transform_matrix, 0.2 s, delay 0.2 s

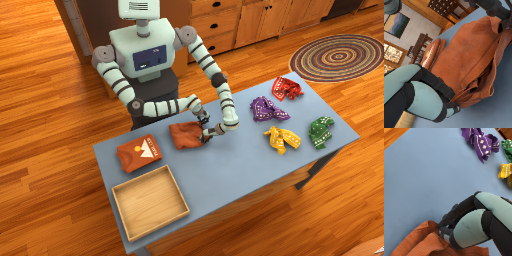R 410 167 882, -6 -20 -98, 29 93 -21, 0, tips 13 39 101, 18 45 104, 3 45 103. L 541 125 885, 10 -23 -97, 45 88 -16, 0, tips 12 -33 104, 17 -45 105, 4 -46 105. Base. Camera 1167 -294 2098, -50 27 -82, 43 90 3
right matrix: -0.954 0.294 -0.058 0.410 0.299 0.933 -0.202 0.167 -0.005 -0.210 -0.978 0.882; gripper: 0.000; thumb: 0.013 0.039 0.101; index: 0.018 0.045 0.104; middle: 0.003 0.045 0.103
left matrix: -0.886 0.454 0.097 0.541 0.425 0.876 -0.226 0.125 -0.188 -0.159 -0.969 0.885; gripper: 0.000; thumb: 0.012 -0.033 0.104; index: 0.017 -0.045 0.105; middle: 0.004 -0.046 0.105
base: 0.000 0.000 0.000

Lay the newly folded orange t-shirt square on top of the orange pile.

right matrix: -0.957 0.286 -0.054 0.410 0.291 0.936 -0.196 0.165 -0.006 -0.203 -0.979 0.885; thumb: 0.015 0.050 0.096; index: 0.017 0.035 0.100; middle: 0.004 0.041 0.102
left matrix: -0.888 0.448 0.102 0.541 0.419 0.881 -0.220 0.123 -0.188 -0.153 -0.970 0.888; thumb: 0.014 -0.042 0.101; index: 0.018 -0.039 0.103; middle: 0.004 -0.044 0.104
